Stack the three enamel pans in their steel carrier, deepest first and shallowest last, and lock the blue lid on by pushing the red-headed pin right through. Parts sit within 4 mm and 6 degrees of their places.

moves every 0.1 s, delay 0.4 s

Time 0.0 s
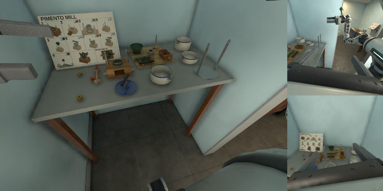C547 R558504351460517590588481543110e607560291 L461522295594518528527508404110e408578251 E479547

hold
B500500495
B500500484
B500500468
R501500500 L501500500 B500500453
R502500499 B500500441
L501500500 B500500433
B500500429
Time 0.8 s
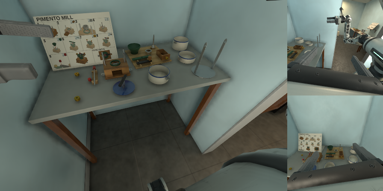C547 R558504351460518590588481543110e607560290 L461522295594517528527508404110e408578251 E479547

B500500430
B500500435
B500500444
B500500457
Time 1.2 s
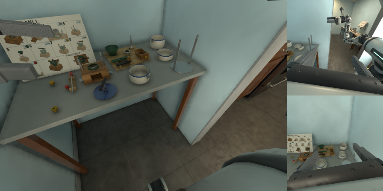C547 R558504351459517590588481543110e605560293 L461522295594518528527508404110e407578249 E479547

B500500472
R499500501 B500500487
R498500501 L499500500
hold
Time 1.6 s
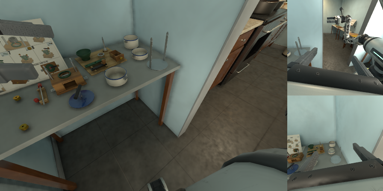C547 R558504351459517590588481544110e607560291 L461522295594518528527508404110e408578251 E479547

hold
hold
R493507496498496499500 L498498499497497505500
R484515491497492499500 L495496498493493510500
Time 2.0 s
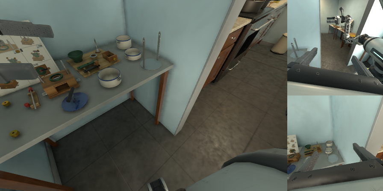C547 R558504352459518590588481543110e607560291 L461522295594517528527508404110e408578251 E479547

R477523486495489499500 L494495498491491512500
R472527483494486498500 L493495498491491513500
R470529481493484497500 L493495498491492512500
R469530480493484497500 L494495498493493510500
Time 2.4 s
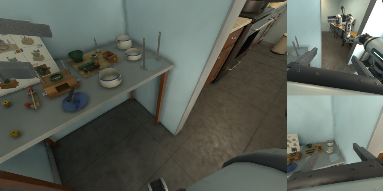C547 R555507350455520587585481549110e606562290 L460521295591526532531506405110e404574252 E479547

R469530480493484498500 L497497499496495506500
R470530481493484498500
R470530481493484498500
R470530480493484497500
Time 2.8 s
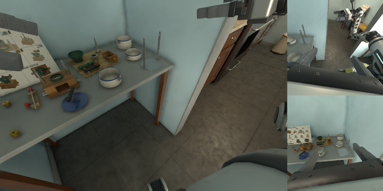C547 R542519342438529573572484568110e603569289 L457519294581545538542500409110e396562254 E479547

R471529479493484497500
R471529479493484498500
R472529480493484498500
R474527481494485498500
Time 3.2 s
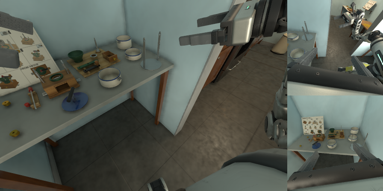C547 R531530334426537556556489582110e600574287 L457518294579547539544500410110e396560255 E479547

R479521485495488498500
R486515490497492499500e493506500
R493508495498496499500e495504500
hold
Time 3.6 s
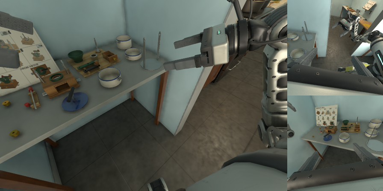C547 R517544325416545530532497595110e596579285 L457518294579547539544500410110e396560255 E479547

R500500500500500500500
hold
hold
B506500501
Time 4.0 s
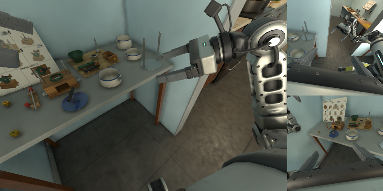C547 R513549322415547522525500597110e595581285 L457518294579547539544500410110e396560255 E479547

B516500503
B529500505
B540500506
B549500508
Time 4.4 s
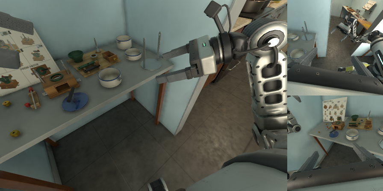C547 R513548322414547522525500597110e594581285 L457518294579547539544500410110e395560255 E479547

B556501509
B562501510
B565501511
B566500511
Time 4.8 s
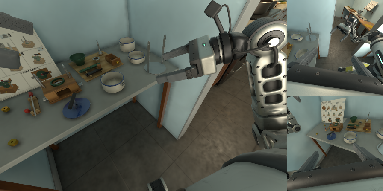C547 R513548322414547522525500597110e596581282 L457518294579547539544500410110e397560253 E479547

B565500510
B561501510
B555501509
B548500508
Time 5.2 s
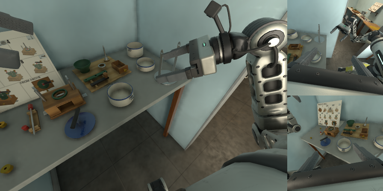C547 R513549322414547522525500597110e595581284 L457519294579547539544500410110e396560254 E479547

B539500506
B528500505
B517500503
hold
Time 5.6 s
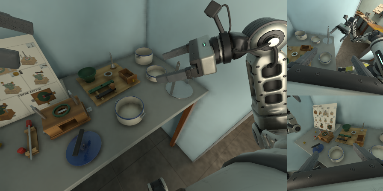C547 R513549322415547522525500597110e596581282 L457519294580547539544500410110e397560252 E479547

hold
hold
hold
hold
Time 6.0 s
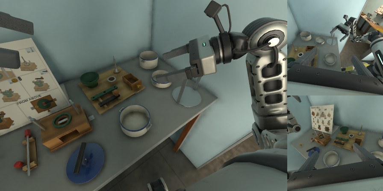C547 R513549322414547522525500597110e595581284 L457519294580547538544500410110e396560254 E479547

hold
hold
E504497
E522483
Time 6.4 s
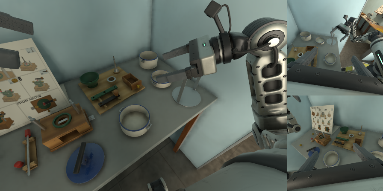C547 R513548322414547522525500597110e595581284 L457518294579547539544500410110e396560255 E479547

E547464
E564450
E562452
hold
hold
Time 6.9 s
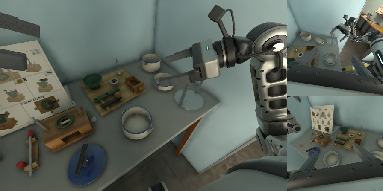C545 R517549321416547526529500596110e597582280 L460519295581547535539500408110e397561259 E482545

hold
hold
hold
hold
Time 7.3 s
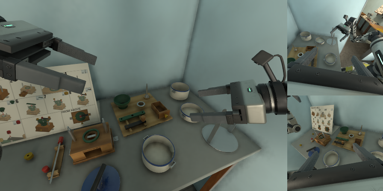C534 R539553312424547545551500586110e606586254 L477523301587547515516500401110e407565281 E496534

hold
R510500504499504499460
R520499508498509498460
R529499512496513497460
R534499514495515496474
R537500515496516496500
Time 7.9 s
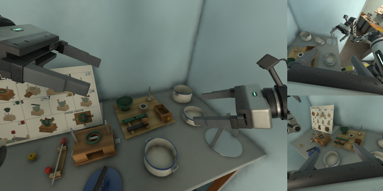C534 R540554312425547546552500585108e607586252 L477524302587547514516500401110e408565282 E496534

R537502515496516496500
R534506513496516496500
R530510511495516496500
R524513508495517496500
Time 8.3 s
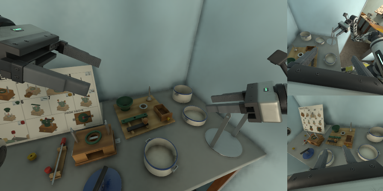C534 R553553318437553557568502573044e612582250 L477524302587547514516500401110e408566282 E496534

R518516506496516496500
R511517503497513496500
R506514502497510497500
R503508501498506499500
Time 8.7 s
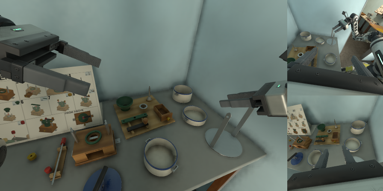C534 R567556323455560566584502555044e615579247 L477524302587547514516500401110e408565282 E496534

R501503500
R500501500500501500500
hold
R500500500
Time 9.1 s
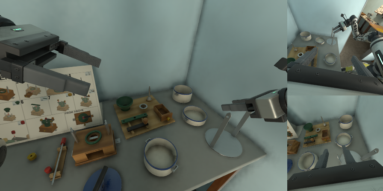C534 R572563324471565570592500539044e615579245 L477524302587547514516500401110e408566282 E496534

hold
R500502500
R500511500
R500520500e490515489
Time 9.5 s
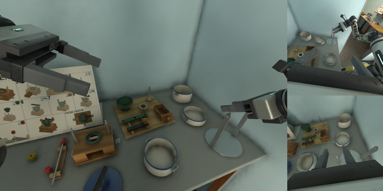C534 R572563324472565570593500538044e615580245 L477524302587547514516500401110e408565282 E496534

R500525500e487518485
R499527501
R500525500
R500520500
R500511500
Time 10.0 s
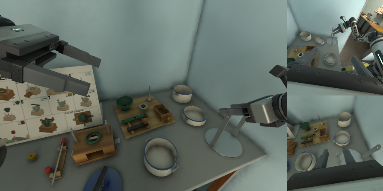C534 R572569324471565570593500538044e611585240 L477523302587547514516500401110e408565282 E496534

hold
hold
hold
R500500500500499500460
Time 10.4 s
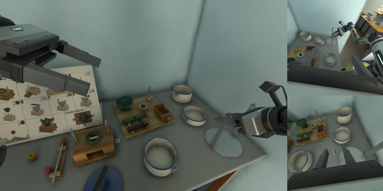C534 R571578324471566570593500538044e608589235 L477524302587547514516500401110e408565282 E496534

R500500500500499500460
R501500500500500500460
hold
hold
hold
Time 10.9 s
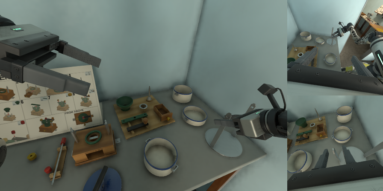C534 R571579324471565570592500538040e608589235 L477524302587547514516500401110e408565282 E496534

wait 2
R498492499500497499500
R497485498500493499500
R494483497501488499500
R491487494502484499500
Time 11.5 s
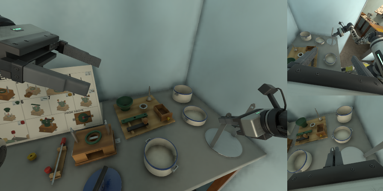C534 R572579324471565570592500538003e608589234 L477524302587547514516500401110e408565282 E496534

R488491491501482499500
R486494489501482498500
R485497488501483498500
R484498488502483499500
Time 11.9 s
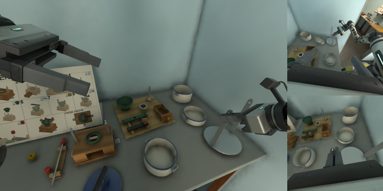C534 R569574323462566565586501550003e610586237 L477524302587547514516500401110e408565282 E496534

R484499488502482499500
R484499487501482499500
R485499487501482499500
R485498487501482499500
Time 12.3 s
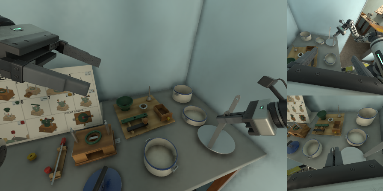C534 R563573319446566552570501571003e612584239 L477524302587547514516500401110e408565282 E496534

R485499487501482499500e500498510
R485499487502483499500
R485499487502483499500
R486498488501483499500
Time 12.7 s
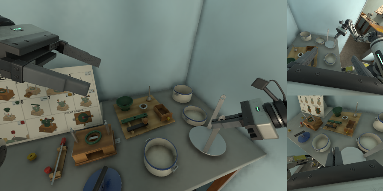C534 R556573313433565536548501588003e613583241 L477524302587547514516500401110e408565282 E496534

R488498489501485499500
R491499491502488500500
R495499494502493500500
R498498498502497500500
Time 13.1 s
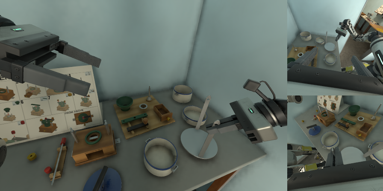C534 R549573308427566517523500597003e613582245 L477524302587547514516500401110e408565282 E496534

hold
hold
R501506501502500500500
R501514501
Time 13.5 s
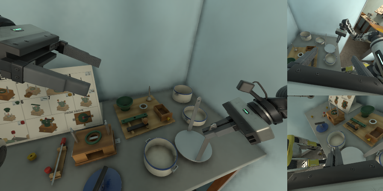C534 R546573304425566506508500600003e613581250 L477524302587547514516500401110e408565282 E496534

R500514500502499501500
R500508500
R501503500
hold
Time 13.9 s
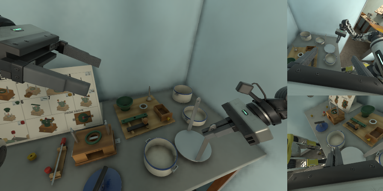C534 R546575305425566506508499600003e612581249 L477524302587547514516500401110e408565282 E496534

hold
R500501500
hold
hold
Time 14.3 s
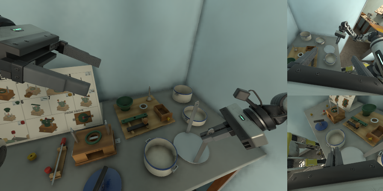C534 R546579305424565506507499600003e611583246 L477524302587547514516500401110e408565282 E496534

R501499500
hold
hold
R500499500
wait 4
R501499500501500500529
R500500500500500500500
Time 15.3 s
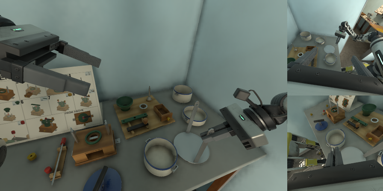C534 R546579305424565506507499600003e611583246 L477524302587547514516500401110e408565282 E496534

hold
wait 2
R500492500
R500480500
R500466502
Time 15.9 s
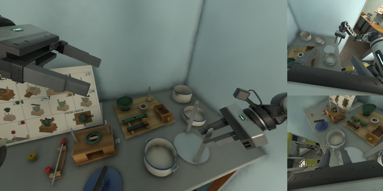C534 R546579305424565506507499600032e611583247 L477524302587547514516500401110e408566282 E496534

R501454505
R503456514501504501500
R506468525501510501500
R509482536501515501500
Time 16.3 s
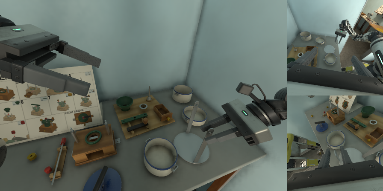C534 R546571305425565506507499600032e613579251 L477524302587547514516500401110e408566282 E496534

R511491545502518502500
R512497550502519502500e495499512
R513499551502519502500e493500514
R513500552502519502500e493499514
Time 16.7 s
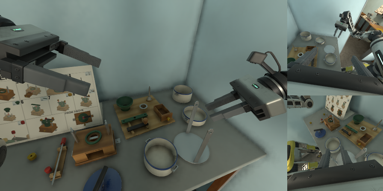C534 R549556315426565516520498598032e615571261 L477524302587547514516500401110e408566282 E496534

R514501553502520502500e492498515
R515503553502520501500e490499515
R515506552502519501500
R515508550502519501500
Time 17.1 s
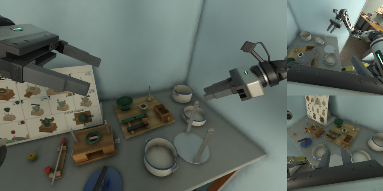C534 R553555334430562535542497590032e614570265 L477523302587547514516500401110e408565282 E496534

R514511549502520501500
R514513547502520502500
R515515546503520502500
R515518545502520501500
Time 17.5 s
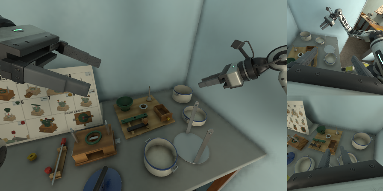C534 R561557359443560557569496573032e609569273 L477524302587547514516500401110e408566282 E496534

R514520543502520501500
R514523542502519501500e478508515
R515525543502519501500
R514528543502519501500
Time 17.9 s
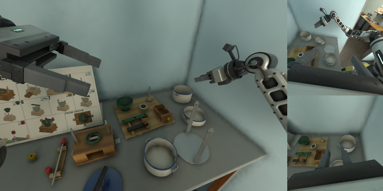C534 R566562376458557571585496553032e605570278 L477524302587547514516500401110e408566282 E496534

R514530542502520501500
R513532538502520501500
R511533534502519501500
R507530526502517501500e477494514
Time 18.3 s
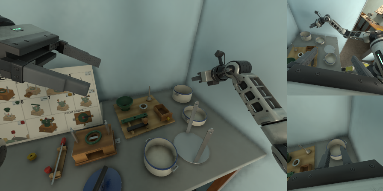C534 R573571395479555581596497527032e596571284 L477524302587547514516500401110e408565282 E496534

R504524517502513501500e485493510
R503515509501508500500e492495506
R501508503500504500500e498497503
hold
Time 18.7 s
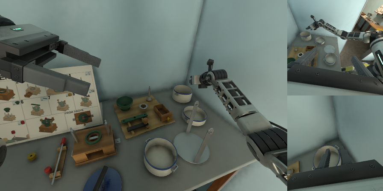C534 R578586411503553585600499497032e582570294 L477524302587547514516500401110e408565282 E496534

hold
R500501500
hold
hold
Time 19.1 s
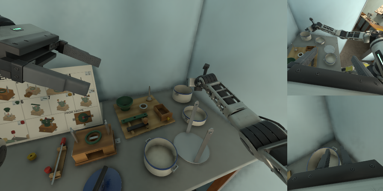C534 R579590414509552585599500489032e580568295 L477523302587547514516500401110e408565282 E496534

R500505500
R501512500e503499499
R501518500e503499498
R502519500
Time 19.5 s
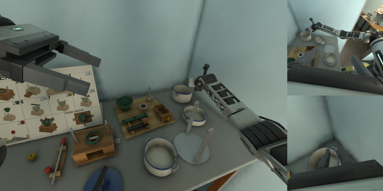C534 R579590414509552585599500489032e580568295 L477523302587547514516500401110e408565282 E496534

R499519500500499500500
R499516500
R500510500
R500505500
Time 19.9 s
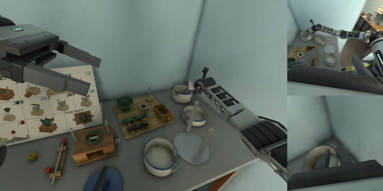C534 R579596414509552585599500489032e580568295 L477524302587547514516500401110e408565282 E496534

hold
hold
R500499500500500500468
hold
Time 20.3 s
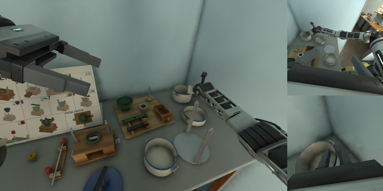C534 R579601414509552585600500490032e579569295 L477524302587547514516500401110e408566282 E496534

hold
R500500500
hold
hold
